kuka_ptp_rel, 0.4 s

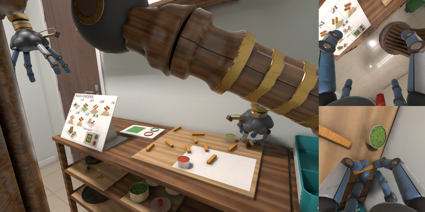R joints 94 64 -97 104 57 -59 56, 659 -585 42, 53 3 -85, 63 -68 37, 26, tips 0 -23 179, 23 0 179, 0 23 179, -23 0 179. L joints 83 92 -54 147 120 -96 145, 367 280 405, 10 -16 -98, -25 -96 13, 195, tips 0 110 179, 110 0 179, 0 -110 179, -110 0 179. Torso joints 324. Camera -201 -402 411, 93 29 -23, 28 -96 -6

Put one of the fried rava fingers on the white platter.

R: PTP_REL {A1 0.07, A2 0.43, A3 0.65, A4 1.54, A5 0.27, A6 -0.74, A7 0.23}
R: GRIP(15.1)
R: SET_thumb({thumb_x 0.0, thumb_y 2.8, thumb_z -1.1})
R: SET_index({index_x -3.5, index_y 0.0, index_z -1.1})
R: SET_middle({middle_x 0.0, middle_y -3.5, middle_z -1.1})
R: SET_ring({ring_x 4.1, ring_y -0.5, ring_z -0.9})
